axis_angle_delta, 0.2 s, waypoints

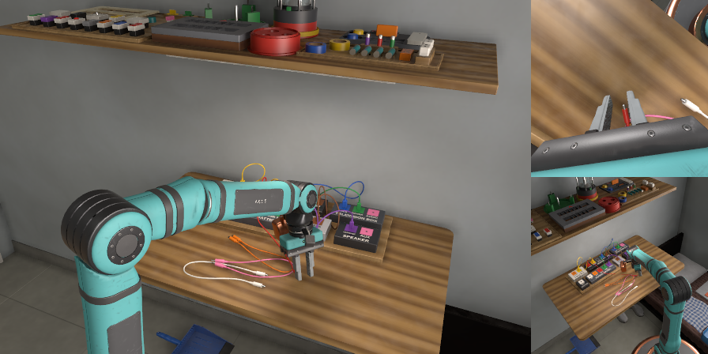R 601 -110 32, -11 -21 -97, -88 47 0, 27. Base. Camera -248 -594 864, 71 52 -48, 59 -81 1

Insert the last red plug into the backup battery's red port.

position: 1.3 2.4 -1.6
base: 0.0 0.0 -0.1
